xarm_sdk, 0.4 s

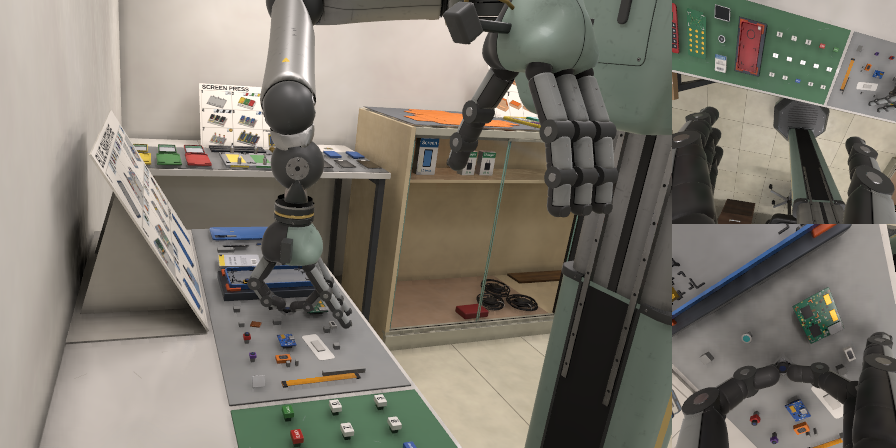R 450 -176 882, 0 1 -100, -84 54 1, 6, tips 0 -13 129, 23 90 139, 0 10 131, -23 93 137. L 409 198 1190, 0 0 -100, 0 -100 0, 126, tips 0 76 145, 23 -74 147, 0 -74 147, -23 -74 147. Base. Camera 769 556 1282, -45 -84 -30, -89 44 9
right.set_servo_cartesian([449.5, -175.7, 881.6, 179.7, 0.3, -122.5])
right.set_gripper_position(41)
right.move_thumb(0.0, -13.4, 129.1)
right.move_index(23.0, 89.8, 139.4)
right.move_middle(0.0, 10.3, 130.6)
right.move_ring(-23.0, 93.3, 137.0)
left.set_servo_cartesian([408.6, 197.7, 1190.4, -179.9, 0.2, 0.0])
left.set_gripper_position(850)
left.move_thumb(0.0, 75.7, 144.9)
left.move_index(23.0, -74.1, 146.5)
left.move_middle(0.0, -74.1, 146.5)
left.move_ring(-23.0, -74.1, 146.5)
base.move(0.0, 0.0, 0.0)

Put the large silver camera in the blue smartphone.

right.set_servo_cartesian([450.1, -176.2, 889.6, 179.6, 0.2, -122.9])
right.set_gripper_position(0)
right.move_thumb(0.0, -11.4, 128.1)
right.move_index(23.0, 94.4, 136.4)
right.move_middle(0.0, 6.8, 129.1)
right.move_ring(-23.0, 94.3, 135.5)
left.set_servo_cartesian([408.5, 197.9, 1190.4, -179.9, 0.1, 0.0])
